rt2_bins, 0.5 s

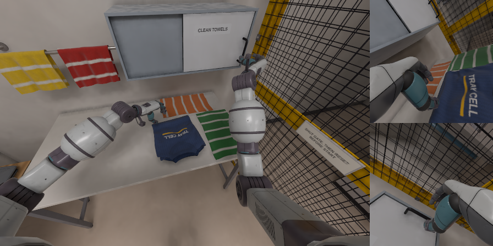R 873 -348 493, 99 12 0, 12 -99 0, 52, tips 21 22 153, 29 94 154, 6 94 155. L 724 159 193, 30 -21 -93, -76 53 -37, 55, tips 21 -20 153, 30 -96 155, 6 -96 155. Base. Head 0 46. Camera 117 0 763, 69 0 -72, 0 -100 0

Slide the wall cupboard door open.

0 168 129 131 128 128 128 175 128 130 128 128 127 128 128 126 128 128 128 128 128 128 128 137 128 128 128 128 128 128 128 128 128 128 128 128 128 128
